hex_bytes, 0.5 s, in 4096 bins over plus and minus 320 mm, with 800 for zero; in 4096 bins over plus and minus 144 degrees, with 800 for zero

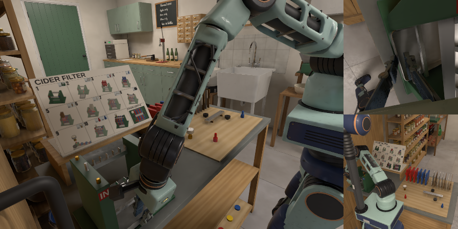R -102 445 369, -28 93 26, -66 -38 65, 18. Base. Camera 486, -2 38 93, 100 4 0

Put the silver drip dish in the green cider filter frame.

8018067B97F6800800DF9800800800
